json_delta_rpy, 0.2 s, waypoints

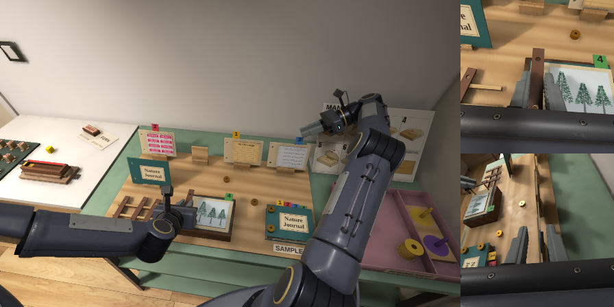R 499 -535 199, 36 80 -48, 82 -52 -26, 24. L 442 -60 111, 67 -42 -61, -53 -85 0, 18. Base. Camera 47 -35 712, 64 -29 -71, -41 -91 0

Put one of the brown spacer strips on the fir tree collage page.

{"right": {"position": {"x": 0.2, "y": 2.5, "z": -7.2}}, "left": {"position": {"x": 0.1, "y": -0.4, "z": -5.4}, "rotation": {"roll": 0.5, "pitch": -0.1, "yaw": -0.4}, "grip": 0.14}, "base": {"forward": 0.0, "left": -0.1, "turn_left": 0.0}}
